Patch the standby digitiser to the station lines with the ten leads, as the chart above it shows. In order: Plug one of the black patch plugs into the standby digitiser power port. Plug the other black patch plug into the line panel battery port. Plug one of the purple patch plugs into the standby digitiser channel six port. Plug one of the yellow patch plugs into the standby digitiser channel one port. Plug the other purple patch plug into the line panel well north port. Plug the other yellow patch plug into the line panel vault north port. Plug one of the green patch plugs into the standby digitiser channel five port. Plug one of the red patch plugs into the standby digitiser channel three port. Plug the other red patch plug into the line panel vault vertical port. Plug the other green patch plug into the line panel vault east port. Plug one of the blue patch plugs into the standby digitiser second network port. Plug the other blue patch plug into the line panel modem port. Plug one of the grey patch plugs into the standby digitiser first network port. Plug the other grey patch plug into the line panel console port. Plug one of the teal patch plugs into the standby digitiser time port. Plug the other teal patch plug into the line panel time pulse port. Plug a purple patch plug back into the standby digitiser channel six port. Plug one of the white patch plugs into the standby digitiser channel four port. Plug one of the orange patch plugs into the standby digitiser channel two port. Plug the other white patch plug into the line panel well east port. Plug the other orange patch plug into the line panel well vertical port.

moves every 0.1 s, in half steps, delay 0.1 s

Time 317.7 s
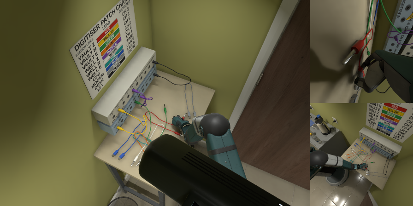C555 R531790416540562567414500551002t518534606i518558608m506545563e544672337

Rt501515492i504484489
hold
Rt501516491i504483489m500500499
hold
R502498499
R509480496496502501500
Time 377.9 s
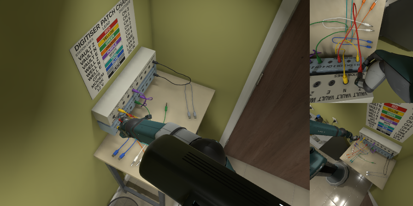C555 R452732382457530585484590460003t517533607i519557609m507545563e526637297

R491502504
R491500504
hold
hold
hold
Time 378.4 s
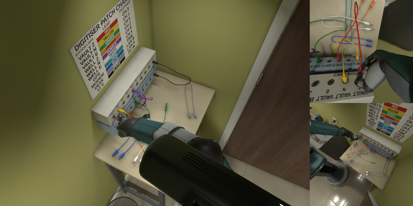C555 R450732383457531585484590459003t518533607i518557609m507545563e525638298

hold
hold
R490500506502496499500
R482500512505494497500
R478502515505492497500
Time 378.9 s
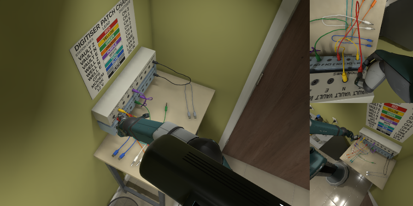C555 R449732384456530585485590460002t518533607i518557609m507545563e524638298

R475500516507492498500
R475500516506494500500
R473500518506494500500
R478500513
Rt502517490
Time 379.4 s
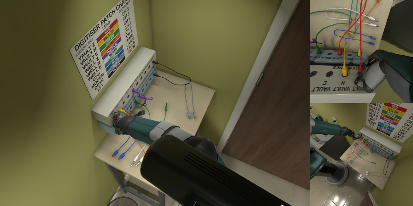C555 R444732387452527583489592464003t518533607i519557609m507545563e521641301

R488500507
hold
hold
R495500503t501513493i503486492
R500500500t500505498i501495498
R502500499t500499500i500501500
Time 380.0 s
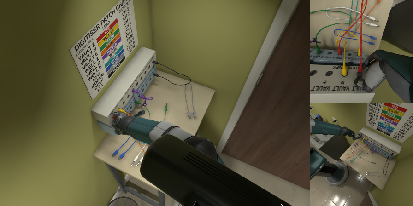C555 R444732386451527583489593464003t519533607i518557609m507545563e522641300

R502500499t500496501i500503500
R506498493t500494501i500506500
R510494484t499493500i499510499m500499505
R523490469500498500500t499497499i499507499m500498507
R533486459t499501498i499503499m500499509
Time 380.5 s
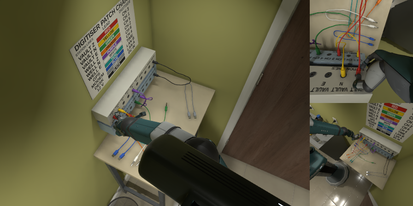C555 R446731384451527583489593464013t518526608i518564608m507544565e523640299

R537486454
R534488457m500501504
R521494474t500501500
hold
Rm500500501
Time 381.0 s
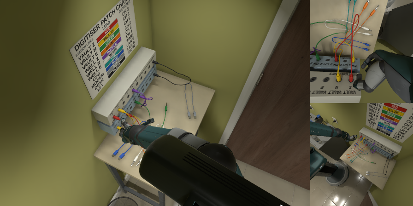C555 R454729374450526583489593464012t517528606i517566608m507544573e530632292

hold
R504496499t500499500i500501500
R514482493
R527468492499504502500
R551458503494518507500
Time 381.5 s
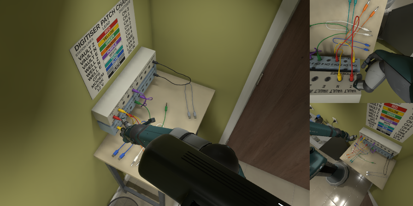C555 R455726374451526583489593464012t517528606i517567608m507544574e531631291

R572458519488534515500
R579482547483550525500
R577510576479564532500
R571530593478570538500
R568540598479570540500
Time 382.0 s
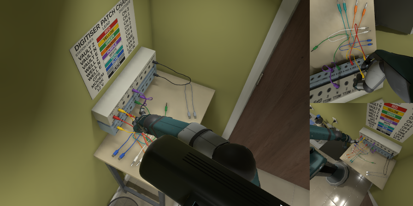C555 R476722386484533593453581464013t517527606i517567608m507544574e539628290

R566546598481566541500
R561550599483564541500
R558554596485562542500
R555556591487560542500
R552560586489554541500
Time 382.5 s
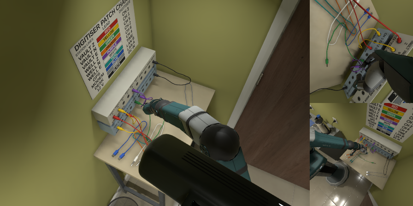C555 R495738414527553580411545500013t517527606i517567608m507544574e537641311

R549564581492550539500
R545570574496544538500
R541576566501538535500
R532582552507530531500
R523588537510522525500
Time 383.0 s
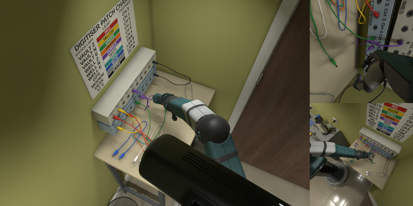C555 R506756432536566566407517534013t517527606i517567608m507544574e538655325

R511590521514512516500
R506588510516504510500
R502572501513500505500
R499548498510500503500
R497524497
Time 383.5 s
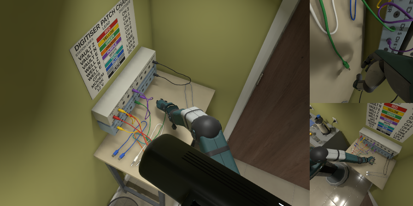C555 R509778436534563570410501543013t517527606i517567608m507544574e537673335

hold
hold
R500500500
hold
R500500500502500501500
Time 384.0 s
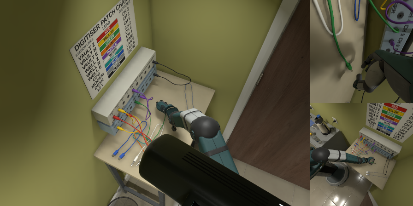C555 R509780436533563571410500543013t517527606i517567608m507544574e536675336

hold
hold
R498520501
R498540501
R498540501
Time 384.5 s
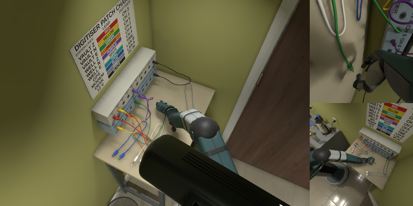C555 R508783436533562571409500542013t517527606i517567608m507544574e536677337

R498528499
R501522498
R500520500
R500514500
hold
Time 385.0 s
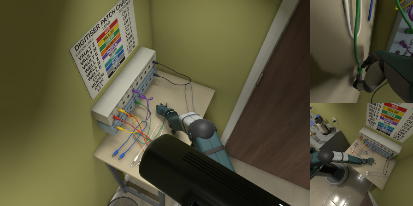C555 R508790437533562571409499542013t517527606i517567608m507544574e535684339

hold
hold
Rt500505500i500495500
hold
Ri501495500
Ri501495500
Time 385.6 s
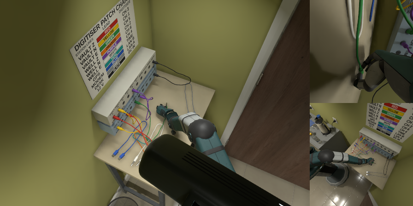C555 R508790436533562571409499542007t517531606i518563608m507544574e535684339

Ri501495500
Rt500501500i500495500
R500500500t500499500i500499499
Rt501503498i501497497m500500498
Rt501505497i501495496m500500497
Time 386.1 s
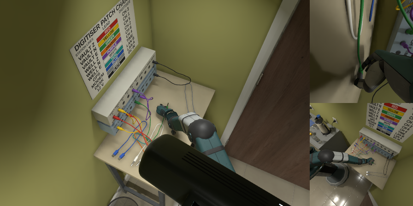C555 R508790436533562571409499542005t517532606i518559608m507544574e535684339

Rt500502499i500498499m500500497
Rt500502499i500496499m500500497
Rm500500497
Rm500500497
Rt500503499i501495498m500500497
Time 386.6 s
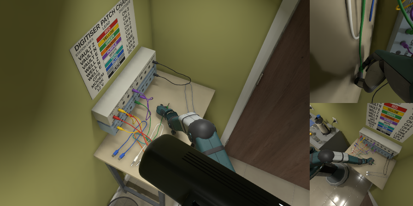C555 R508790436533562571409499542002t518534605i518559608m507544569e535684339

Rt500506498i501492496m500500497
Rm500500497
Rt500507497i502491496m500500497
hold
hold
R516486494499500498500m500501498
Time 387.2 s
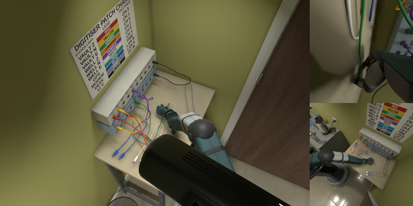C555 R508790436533562571409499542002t518534606i519558609m507544564e535684339

R537466485496502493500
R555440471493500486500t500508496i501491494
R567422457493498480500
R566410445492492473500t501510495i502489493
R560406437492486469500t501511494i503487492
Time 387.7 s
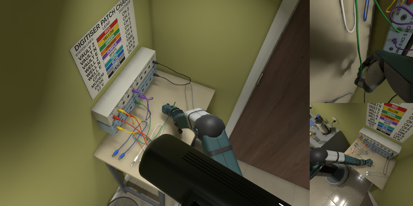C555 R519778430538561569410510542003t518534606i518558609m507545562e540669335

R552402433493480465500t502513493i503486491
R543400429494474461500t501514493i502484490
R525400426494468459500t502516491i504483488
R505400425495462457500t501516491
R478404426496454458500
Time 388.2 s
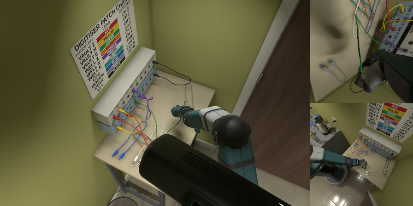C555 R530749409541549577413546517002t518534606i519558609m507545562e548636309

R456410429498448458500
R435418433502442459500
R416426441506438460500
R400442455512434462500
R390462471518432461500
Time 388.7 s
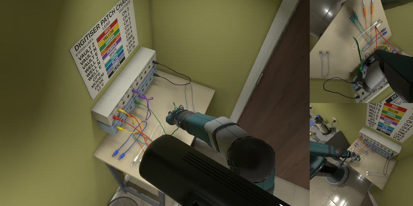C555 R515727393516537592435574482003t518534606i518558609m507545562e549626291

R385490497524434465500
R385514520526442470500
R392530534525452475500
R401536538521464483500
R412532537515474491500
